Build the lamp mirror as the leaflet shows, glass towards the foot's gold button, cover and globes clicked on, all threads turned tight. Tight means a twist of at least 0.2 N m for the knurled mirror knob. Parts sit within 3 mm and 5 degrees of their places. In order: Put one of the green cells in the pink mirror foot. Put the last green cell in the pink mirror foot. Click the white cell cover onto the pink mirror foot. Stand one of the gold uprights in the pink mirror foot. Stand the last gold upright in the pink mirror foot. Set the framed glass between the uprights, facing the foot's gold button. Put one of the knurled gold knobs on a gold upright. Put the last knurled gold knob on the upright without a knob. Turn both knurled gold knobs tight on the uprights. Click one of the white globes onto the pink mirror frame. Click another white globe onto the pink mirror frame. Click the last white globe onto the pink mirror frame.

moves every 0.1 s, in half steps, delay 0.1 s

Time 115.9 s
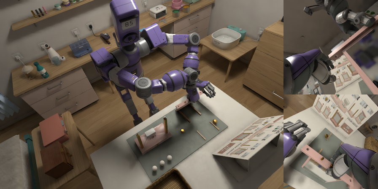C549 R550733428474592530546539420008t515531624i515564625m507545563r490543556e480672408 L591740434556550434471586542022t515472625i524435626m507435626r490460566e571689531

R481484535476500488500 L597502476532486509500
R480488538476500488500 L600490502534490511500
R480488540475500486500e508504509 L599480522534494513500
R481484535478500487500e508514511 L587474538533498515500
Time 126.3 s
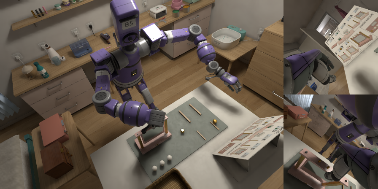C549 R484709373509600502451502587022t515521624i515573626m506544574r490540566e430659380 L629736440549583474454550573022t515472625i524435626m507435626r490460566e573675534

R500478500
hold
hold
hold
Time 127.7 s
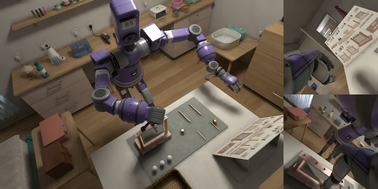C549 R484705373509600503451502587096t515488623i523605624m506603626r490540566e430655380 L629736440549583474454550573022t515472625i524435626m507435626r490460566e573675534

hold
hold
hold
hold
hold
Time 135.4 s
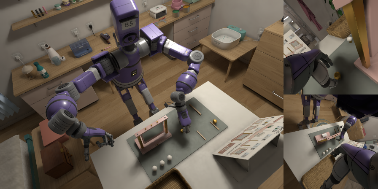C549 R430668320505585447567537565096t515488623i524606624m506606626r490540566e387645388 L533754386500600500469500595047t515484625i524422626m507422626r490460566e564686472

hold
hold
hold
hold
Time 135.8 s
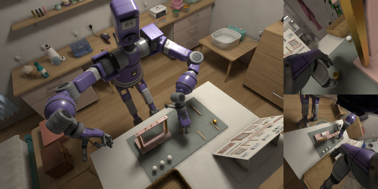C549 R430668320504584446568537563096t515488623i524606624m506606626r490540566e387645388 L533755386500600500469500595047t515484625i524422626m507422626r490460566e564687472

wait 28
L502516500t500495500i500504500m500504500
L502530500t500493500i500506500m500506500
L500534500i500507500m500506500
L502528500t500495500i500507500m500506500
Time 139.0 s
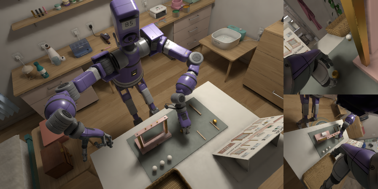C549 R430668320504584446568537563096t515488623i524606624m506606626r490540566e387645388 L533758386500600500469500595040t515480625i524425626m507426626r490460566e564689472

L500524500t500496500i500507500m500506500
L500520500t500496500i500507500m500506500
L500510500500500502500t500495500i500507500m500506500
L500504500t500495500i500507500m500506500
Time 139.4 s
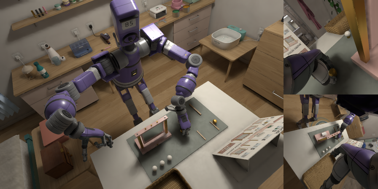C549 R430668320504584446568537563096t515488623i524606624m506606626r490540566e387645388 L533763386500600500469500595026t515475625i524434626m507433626r490460566e562692472

L500500500500500500500t500500499i500502499m500506499
Lt501497499i500503499m500502499
Lt501488497i499507498m499504498r500500499
Lt502480495i498511497m499506497r500500497
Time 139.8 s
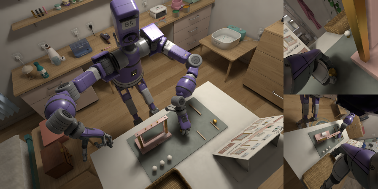C549 R430668320504584446568537563096t515488623i524606624m506606626r490540566e387645388 L533764386500600500469500595022t515475625i524438626m507438626r490460566e562692472

Lt502475493i498513496m499510496
Lr500500497
Lt503477493i497514495r500500497
Li497514495
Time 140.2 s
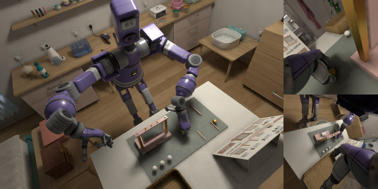C549 R430668320504584446568537563096t515488623i524606624m506606626r490540566e387645388 L533764386500600500469500595018t514472624i525438626m506439625r490460563e562692472

Lr500500497
hold
Lr500499497
hold
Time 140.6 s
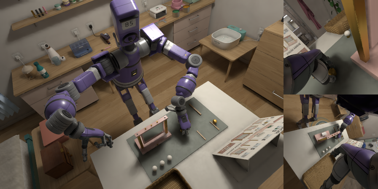C549 R430668320504584446568537563096t515488623i524606624m506606626r490540566e387645388 L533764386500600500469500595018t514472624i524438626m506439625r490460559e562692472

hold
Lt504477493r500499499
hold
L500496500
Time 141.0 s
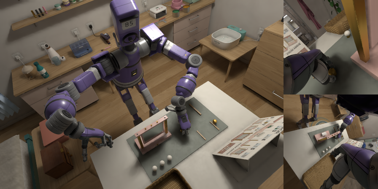C549 R430668320504584446568537563096t515488623i524606624m506606626r490540566e387645388 L533764386500600500469500595018t514472624i524438626m506439625r490458557e562692472

L500476498500502500500r500499499
L497450496500506500500e512466500
L493424493500512498500e514452498
L488410488497518496500e513446496
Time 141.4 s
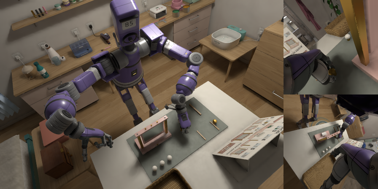C549 R430668320504584446568537563096t515488623i524606624m506606626r490540566e387645388 L532757386500600500472500596018t514472625i524438626m506439625r490457556e563689472

L481402481498522498500e509444490
L474400478500524498500e504444485
L466402475500522498500e496446478
L461408472500522498500e490450473
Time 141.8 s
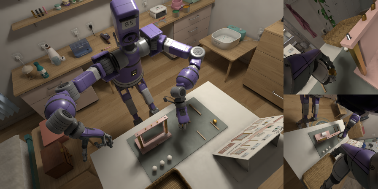C549 R430668320504584446568537563096t515488623i524606624m506606626r490540566e387645388 L528736381502600498487502599018t514472625i524438626m506439625r490457556e565677470

L454410467498522500500e482452466
L443416463498522500500
L433428460500522500500
L426438459500522500500
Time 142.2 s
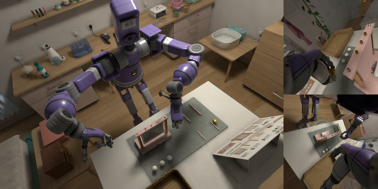C549 R430668320504584446568537563096t515488623i524606624m506606626r490540566e387645388 L517718374502600497504503600018t514472625i524438626m506439625r490457556e562667463

L419450461500522500500
L413462462500522500500e445478446
L405470465500522500500e438480445
L401476468500520502500e435488448
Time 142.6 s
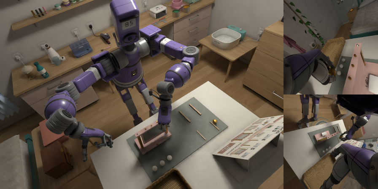C549 R430668320504584446568537563096t515488623i524606624m506606626r490540566e387645388 L499708366502600497520502598018t514472625i524438626m506439625r490457556e552662452

L400480474500520502500e433494452
L399478480500520502500e432492458
L405478487502518502500e436490466
L414478492502518502500
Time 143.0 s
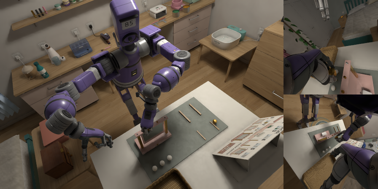C549 R430668320504584446568537563096t515488623i524606624m506606626r490540566e387645388 L478703361501600499534501594018t514472625i524438626m506439625r490457556e537660442

L435494497502514500500
L461510498500510500500
L486514500
hold
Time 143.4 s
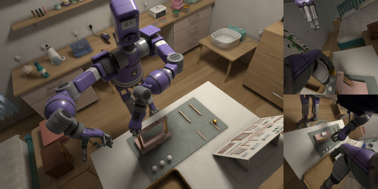C549 R430668320504584446568537563096t515488623i524606624m506606626r490540566e387645388 L466703360500600500543500590018t514472625i524438626m506439625r490457556e527659437

hold
Li497515494m500509496
hold
hold
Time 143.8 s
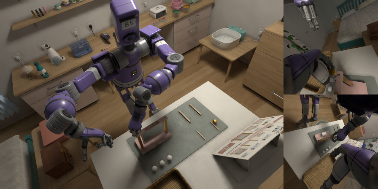C549 R430668320504584446568537563096t515488623i524606624m506606626r490540566e387645388 L466703360500600500543500590018t514472625i524438626m506439625r490457556e527660437

hold
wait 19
Lt505477492i497515495m500508497
hold
hold
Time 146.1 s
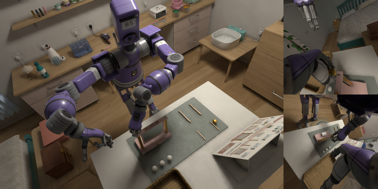C549 R430668320504584446568537563096t515488623i524606624m506606626r490540566e387645388 L466703360500600500543500590018t514472625i524438626m506439625r490457556e527660437

hold
hold
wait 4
L498504500t502478492i497517494
L494508501
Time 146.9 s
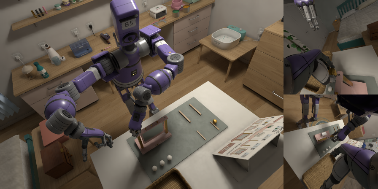C549 R430668320504584446568537563096t515488623i524606624m506606626r490540566e387645388 L466703360500600500543500590018t515472624i524438626m506439625r490457556e527660437

L492510501
L494510501
L496510501
L498510500
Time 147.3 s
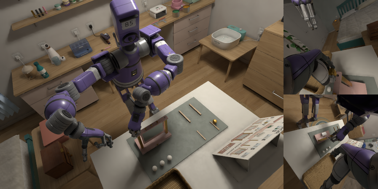C549 R430668320504584446568537563096t515488623i524606624m506606626r490540566e387645388 L464705360500600500543500590018t514472624i525439626m506439625r490457556e527661437

L498512500
L500512500
L500510500t505477493
L500510500
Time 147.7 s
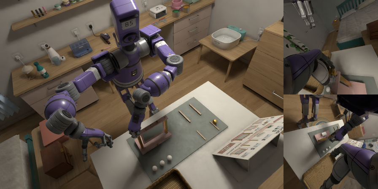C549 R430668320504584446568537563096t515488623i524606624m506606626r490540566e387645388 L464708360500600500543500590018t514472624i525439626m506439625r490457556e527662437

L500510500
hold
L500502500
hold
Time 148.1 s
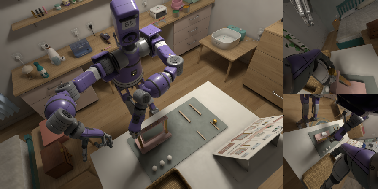C549 R430668320504584446568537563096t515488623i524606624m506606626r490540566e387645388 L464709360500600500543500590018t515472624i525439626m506439625r490457556e527663437

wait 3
Lt502485496i497510497m500505498
Lt501496499i499502499m500501499
Lt500501500i500499500m500499500
Lt500501500i501499500m500499500
Lt500501500i500498500m500498500
Lt500502500i500498500m500497500
Lt501506500i500492500m500492500r500501502
Lt501505500i499493500r500502506
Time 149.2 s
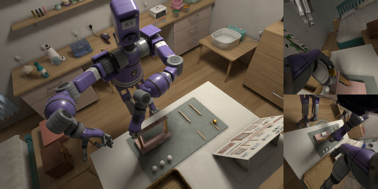C549 R430668320504584446568537563096t515488623i524606624m506606626r490540566e387645388 L464709360500600500543500590026t514476624i525435626m506435625r490457556e527664437

Lt500501500i499496499r500503507
Lt500498500m500499500r500502506
Lr500500504
Lr500500503
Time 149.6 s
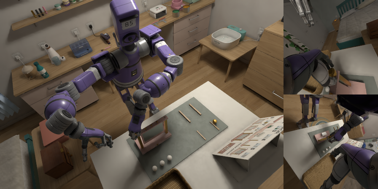C549 R430668320504584446568537563096t515488623i524606624m506606626r490540566e387645388 L464709360500600500543500590033t515478624i524430625m506429625r490460564e527663437

Lt500499500
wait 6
L500498500t500501500i500499500m500499500
L502478502500498500500t500506500i500494500m500494500
L509456503500496500500t500507500i500493500m500493500
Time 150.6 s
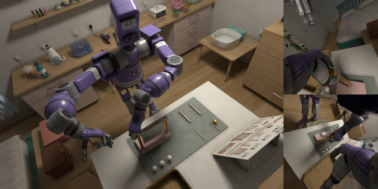C549 R430668320504584446568537563096t515488623i524606624m506606626r490540566e387645388 L464709360500600500543500590033t515477624i524429625m506429626r490460566e527663437

L536452510498490500500e529466514
L566460518498482500500
L591476524496476501500
L602492526496476503500
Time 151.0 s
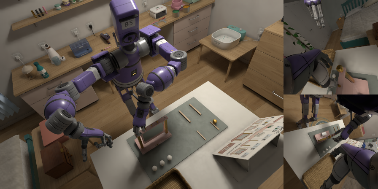C549 R430668320504584446568537563096t515488623i524606624m506606626r490540566e387645388 L474700363500600498534502594046t515484624i524423625m506422626r490460566e533658440

L602506526498476500500e573498547
L604512526498474500500e569500551
L600518526498474500500e563506552
L600524528500474500500e555510550
